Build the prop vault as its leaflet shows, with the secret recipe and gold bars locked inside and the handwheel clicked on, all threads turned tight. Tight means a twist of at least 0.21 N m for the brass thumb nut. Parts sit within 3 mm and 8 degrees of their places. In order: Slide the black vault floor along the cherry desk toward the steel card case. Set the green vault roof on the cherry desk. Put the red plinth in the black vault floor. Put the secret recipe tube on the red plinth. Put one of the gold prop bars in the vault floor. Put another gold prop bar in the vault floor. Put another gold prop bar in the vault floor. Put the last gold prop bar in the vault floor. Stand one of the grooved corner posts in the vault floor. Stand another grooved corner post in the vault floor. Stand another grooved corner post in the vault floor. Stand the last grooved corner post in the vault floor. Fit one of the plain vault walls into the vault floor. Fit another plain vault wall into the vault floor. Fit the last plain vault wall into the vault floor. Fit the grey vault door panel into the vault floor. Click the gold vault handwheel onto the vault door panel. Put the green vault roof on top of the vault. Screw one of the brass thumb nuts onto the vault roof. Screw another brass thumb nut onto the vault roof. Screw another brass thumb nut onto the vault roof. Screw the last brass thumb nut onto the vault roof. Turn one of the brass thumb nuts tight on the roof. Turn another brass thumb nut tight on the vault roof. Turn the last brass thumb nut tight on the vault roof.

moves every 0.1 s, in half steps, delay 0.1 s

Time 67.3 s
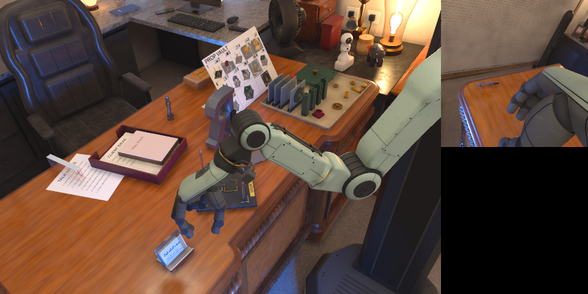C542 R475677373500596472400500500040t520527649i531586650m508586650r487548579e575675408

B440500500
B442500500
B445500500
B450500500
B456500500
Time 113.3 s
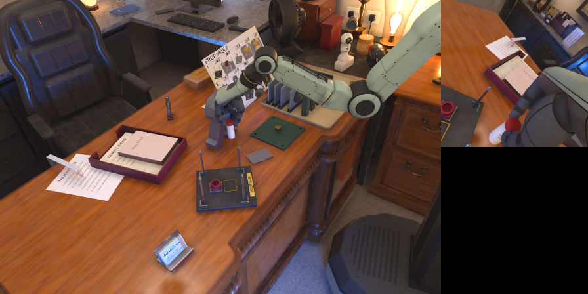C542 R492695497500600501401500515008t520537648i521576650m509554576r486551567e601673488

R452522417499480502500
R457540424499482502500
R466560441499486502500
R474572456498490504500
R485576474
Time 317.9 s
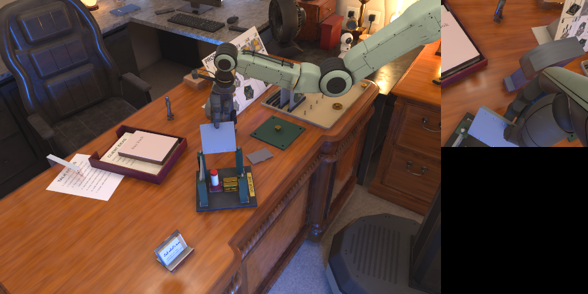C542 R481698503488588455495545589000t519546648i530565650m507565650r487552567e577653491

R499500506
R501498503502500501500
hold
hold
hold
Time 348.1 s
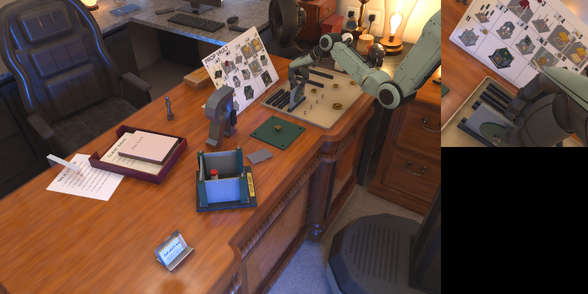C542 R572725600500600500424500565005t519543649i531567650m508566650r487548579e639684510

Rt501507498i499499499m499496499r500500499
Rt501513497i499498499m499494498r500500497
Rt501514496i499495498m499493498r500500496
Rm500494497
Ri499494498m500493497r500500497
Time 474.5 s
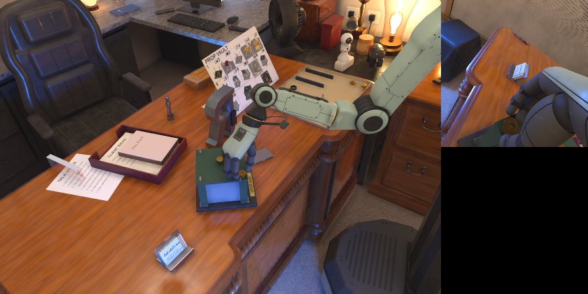C542 R501715456500600500425500434029t520532649i531582650m508580650r487548579e604679475

Rt500505500i500495500m500495500
Rt500499500i500494500m500495500
Ri500494500m500495500
Ri500494500m500500499
Rt501513497i499496498m500496498r500500499
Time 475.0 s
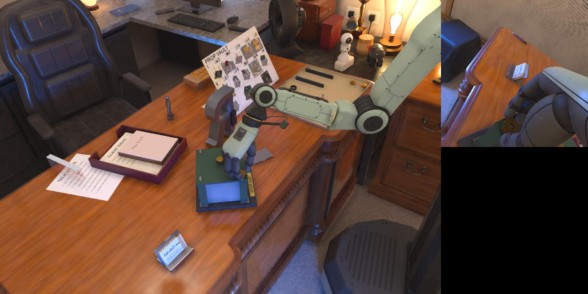C542 R501715455500600500425500434022t519533649i531574651m508574650r487548579e604679475

Rt502525493i498492496m499492496r500500497
Rt503529491i498490496m499489496r500500496
Rt502522494i498491497m499491497
Ri498490497r500500497
Rt503523492i498488496m500489495r500500497
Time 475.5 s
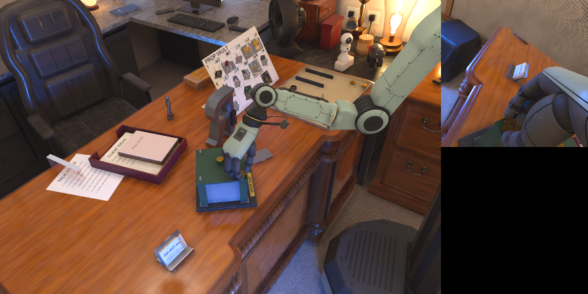C542 R501715456500600500425500434018t519537649i531574650m508573650r487548575e604679475

Rt504526491i498487496m500488495r500500497
R498500499500502500500t504529489i498486495m500487494r500501497
R498500499500512500500r500501497
R500500500500524500500r500501497
R498500499500532500500r500501497
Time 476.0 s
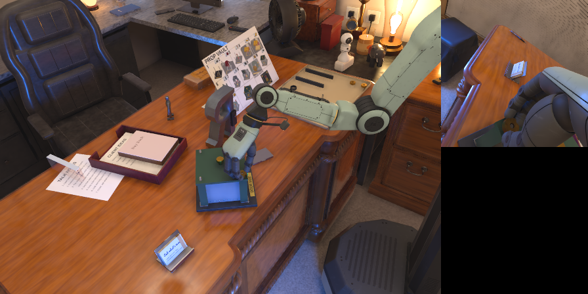C542 R501715456500600500421500439017t518537648i531573650m509573649r487549571e604680475

R498500499500534500500
R498500499500536500500t507529490r500502498
R497500501500536500500
R499500502502532501500t510529490i498489496m498485494
R498500504502526501500
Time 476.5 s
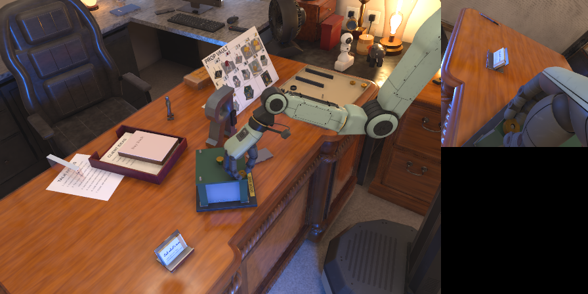C542 R501715455500600500406500466017t515537648i531572649m509575650r487551567e610682472

R498500504500516500500
hold
Rt511529490m500487494
hold
Rt508522493i497491497m500491496
Rt502508498i499497499m500497499
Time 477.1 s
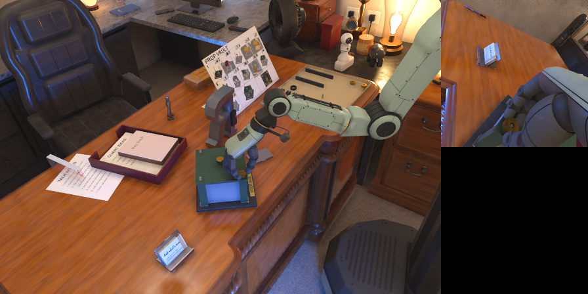C542 R501715456500600500403500475016t517537648i532573649m508573649r487552567e611683471

R498500499t499500500i500500499m499500500
Rt500499500i500501500m500501500
hold
Rt501500499i500501500m500501499
R501500498t501498500i500503500m500503500
Rt502495500i500507500m500508500r500499503
Rt503493500i499509500m501510500r500499506
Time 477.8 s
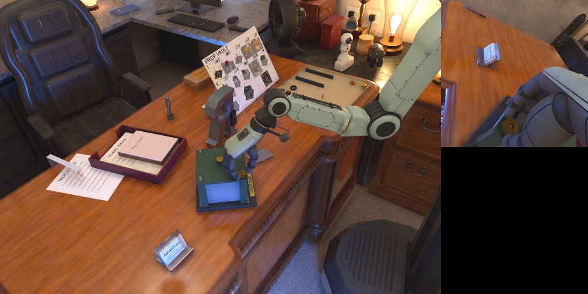C542 R501715456500600500403500475022t516534648i532575649m507575649r487552567e611683471

Rt503495500i499506500m501507500r500499506
Rt502498500r500499507
Rr500499506
R500498500t500501500r500498505
R500486500r500499503
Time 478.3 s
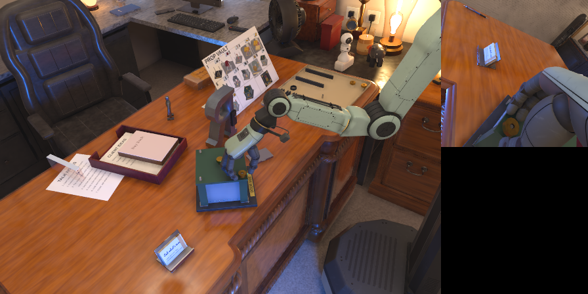C542 R501715455500600500403500475037t519528648i531583649m508584649r487550576e611683471

R500474500
R503470506
R510472515500502500500
R528474533500506500500
R543476555501510498500m500499500
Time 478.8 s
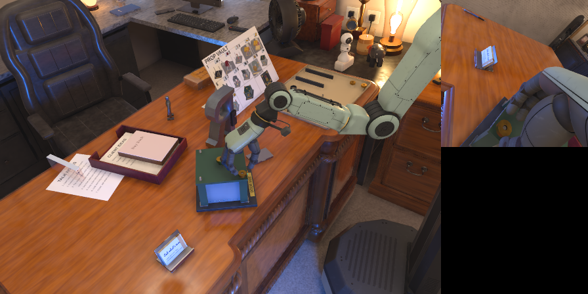C542 R502710456500600500403500476036t519528648i531583649m508584649r487549579e611682471

R557480572501512498500t501503500
R565486583500514500500t500501500
R567490586500516500500t500503500
R567494586501516498500t500499500
R567496586502514496500
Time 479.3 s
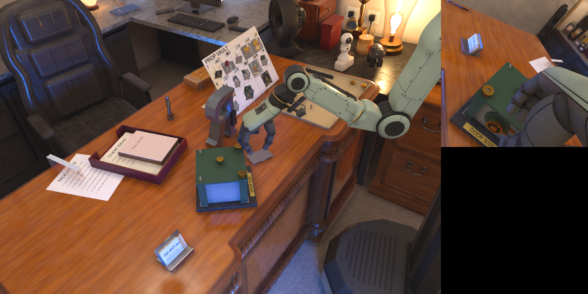C542 R517704476499600500401499488034t519530648i531583649m508583649r487549579e623686475

R568498584501514498500
R567498586501516498500
R569500587501516498500
R567500586501516498500t500502500
R567502586502516496500t501506499i500499500m500498500r500500498
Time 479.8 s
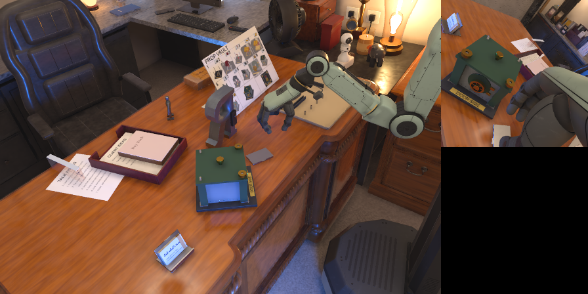C542 R536703499499600500400499502034t519529648i531583649m508583649r487549579e637689477

R567502586502516496500t500499500i500502500m500501500r500500501
R567502586501514498500t500503500i500499500m500498500r500500499
R569502587501514498500t500497501m500501501r500500501
R569502587501516498500i500500501m500500501
R567500586501516498500t500498500i500499500
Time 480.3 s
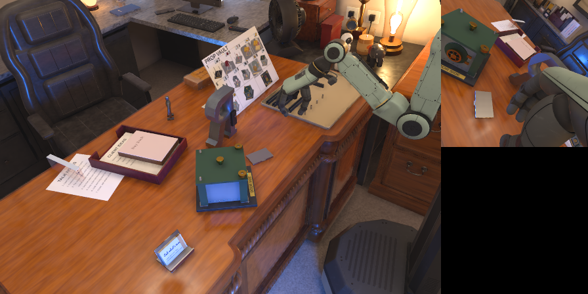C542 R553703520499600499401499515032t520532648i531583649m508582649r487549579e644689476

R566500588502516496500i500499500
R566500588502516496500i500499500
R566500588503516499500m500499499
R569500587503516499500
R569502587501514498500
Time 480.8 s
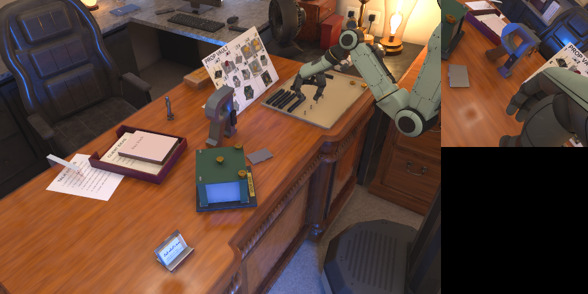C542 R573703545499600500405499531033t520530648i531582650m508583650r487549579e644689478

R569502587501514498500
R566500588501516498500i500499500
R566500588502516496500t500503500i500498500m500499500
R569500587502516496500t500501500i500499500m500500501
R569500587501516498500
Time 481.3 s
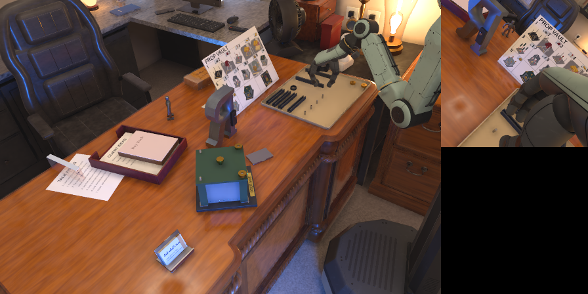C542 R592703568499600500410499544032t520531648i531582650m508582649r487549579e643688488

R569500587501516498500
R567500586501516498500
R567500586501516498500
R567502586501516498500
R567504586503516499500
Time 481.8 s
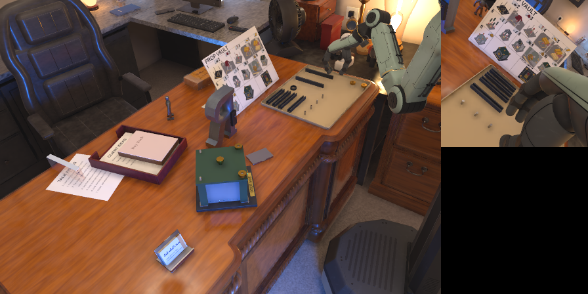C542 R609703589499600499417500555031t520531648i531581650m508582650r487549579e645685503

R567508586503514499500
R568512584501514498500
R566518583501516498500
R565526583503516499500m500499499
R563536582503514499500
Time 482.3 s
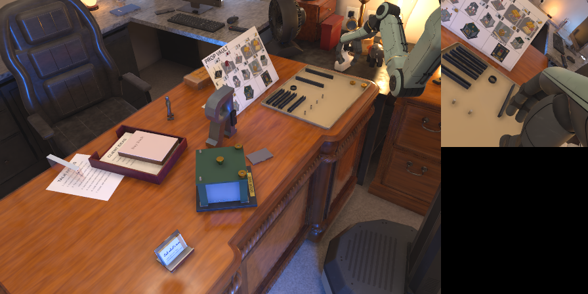C542 R630706615500600499426501567031t520531648i531581650m508582650r487549579e651678518

R560544578503514499500m500499500
R554558568503514499500
R545572556504512497500
R531578539
R517574523503504499500
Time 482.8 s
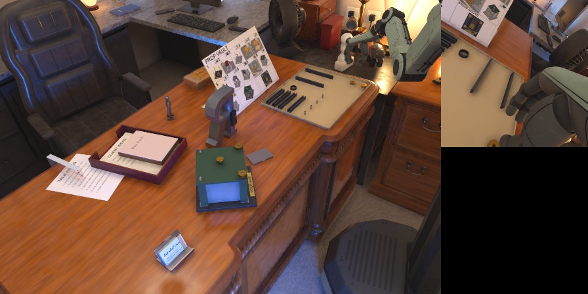C542 R646720634500600499435501576030t520531648i531581650m508581650r487549579e656671530

R508558511
R503540504
R500530500
R498526499
R498516499
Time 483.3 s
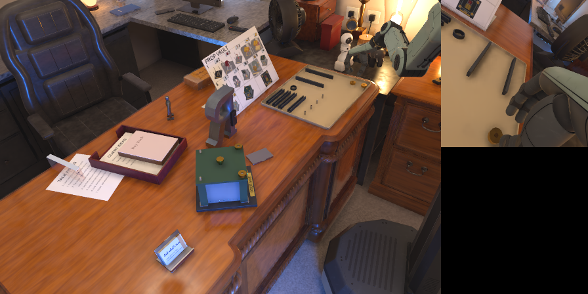C542 R648734637500600500436500577030t520531648i531581650m508581650r487549579e658669533

hold
hold
R500500500
R500504500
R501514498
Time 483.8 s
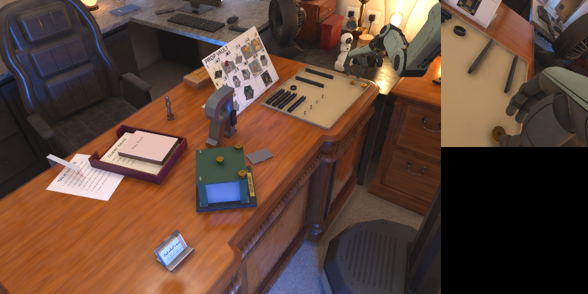C542 R648737637500600500436500577030t520531648i531581650m508581650r487549579e657669533

R501526498
R501536498500502500500
R500540500
R498534499
R498522499
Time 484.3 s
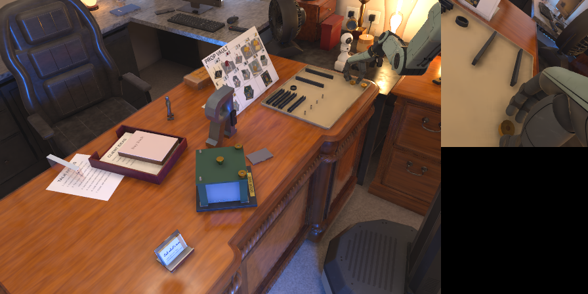C542 R648745637500600500437500577030t520531648i531581650m508581650r487549579e658668534

R501510498
hold
hold
Rt500501500i500498500m500498500
Rt500504500i500495500m500494500
Ri500495500
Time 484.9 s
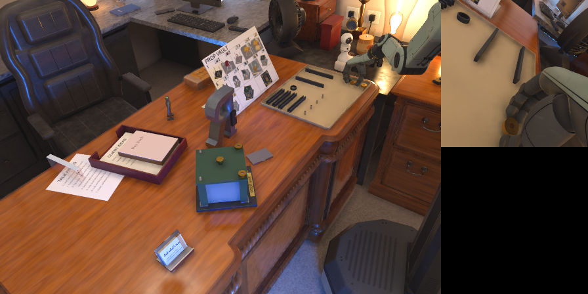C542 R648747637500600500437500577030t520531648i531581650m508580650r487549579e658668535

Rt500504500i500495500m500494500
Rt500504500i500495500m500494500
Rt500501500i500499500m500494500
Rt500502499i500498499m500499499
Rt500507498i499497499m500497498r500500498
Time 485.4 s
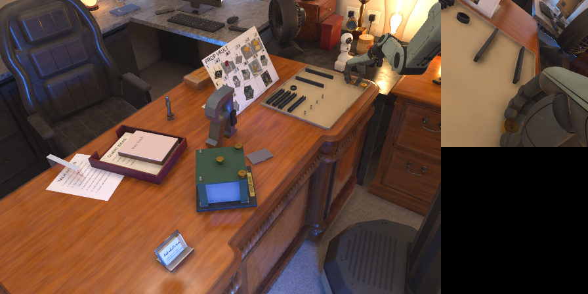C542 R648747637500600500437500577020t520534649i531575650m508573651r487549579e658668535

Rt501512497i499494498m500496497r500500496
Rt501509498i499496499m500497498
Ri499495498m500496498r500500496
Ri499495499r500500497
Rt500509498r500500497
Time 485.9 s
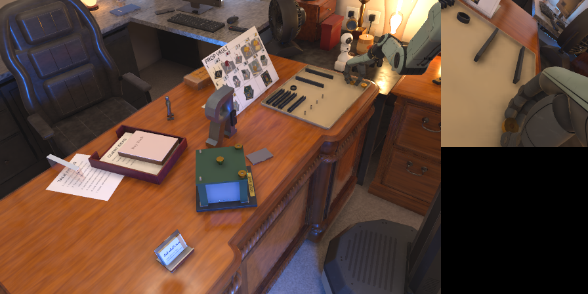C542 R648747637500600500437500577019t520535648i531575650m508572649r487549575e658668535

Rr500501497
hold
Rt501509498m499496499r500501497
R500486500
R500474500r500501497
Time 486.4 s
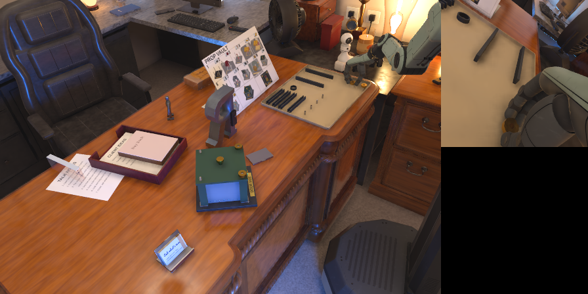C542 R648747637500600500437500577019t519535648i531574650m508572649r487550571e658668535

R500468500
R499468497
R495452497
R492434493500498500500
R485416485500496500500
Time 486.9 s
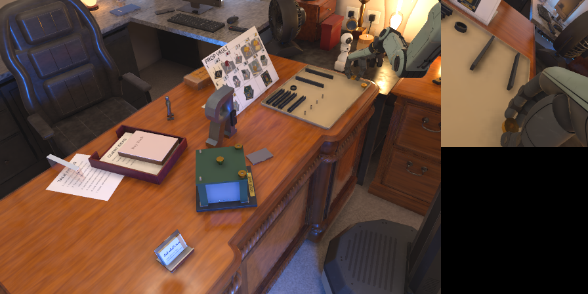C542 R648738636500600500437500578019t520535648i531574650m508572650r487551568e657670532

R476408473500494500500t501511497i499494498r500501499
R462410461498492499500t501512497m500495498
R451420451497488501500i499493498
R443432442497486501500
R437444436497486501500
